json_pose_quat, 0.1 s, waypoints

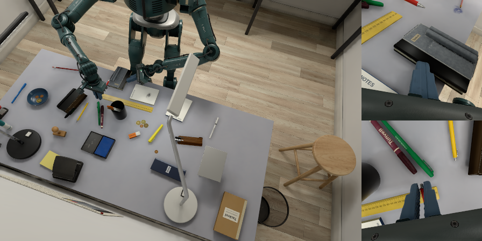R 564 -182 72, 13 -2 -99, -18 -98 0, 8. L 395 -67 22, 25 -83 -51, -96 -28 -1, 0. Base. Camera 1106 294 1111, -42 -2 -91, -15 99 5
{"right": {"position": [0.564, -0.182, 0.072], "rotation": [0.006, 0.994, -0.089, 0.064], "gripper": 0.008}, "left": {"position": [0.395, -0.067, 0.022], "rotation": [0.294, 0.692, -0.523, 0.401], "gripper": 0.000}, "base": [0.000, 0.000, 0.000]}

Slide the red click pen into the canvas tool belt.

{"right": {"position": [0.562, -0.180, 0.055], "rotation": [0.006, 0.994, -0.094, 0.064], "gripper": 0.006}, "left": {"position": [0.395, -0.067, 0.035], "rotation": [0.292, 0.695, -0.519, 0.403]}, "base": [-0.001, 0.000, -0.001]}
